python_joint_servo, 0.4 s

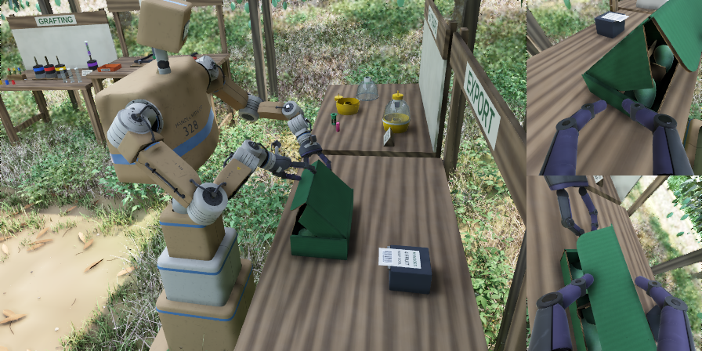R joints 49 17 -74 109 -23 -62 122, 443 37 200, 66 49 -57, 74 -34 57, 61, tips 0 -39 146, 0 39 147. L joints 24 36 -25 88 -53 -12 127, 481 188 112, 47 -64 -60, -81 -59 -1, 22, tips 0 20 146, 0 -19 147. Torso joints 585. Base. Camera 674 -1210 921, -25 83 -49, 97 24 -9
right.servo_j([0.854, 0.301, -1.297, 1.905, -0.393, -1.078, 2.127])
right.gripper.move(0.061)
right.move_thumb(0.000, -0.039, 0.146)
right.move_index(0.000, 0.039, 0.147)
left.servo_j([0.423, 0.625, -0.437, 1.539, -0.931, -0.210, 2.211])
left.gripper.move(0.022)
left.move_thumb(0.000, 0.020, 0.146)
left.move_index(0.000, -0.019, 0.147)
torso.move(0.585)
base.move(0.000, 0.000, 0.000)

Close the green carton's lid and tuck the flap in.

right.servo_j([0.856, 0.302, -1.304, 1.906, -0.382, -1.081, 2.123])
left.servo_j([0.610, 0.510, -0.524, 1.245, -0.948, -0.177, 2.111])
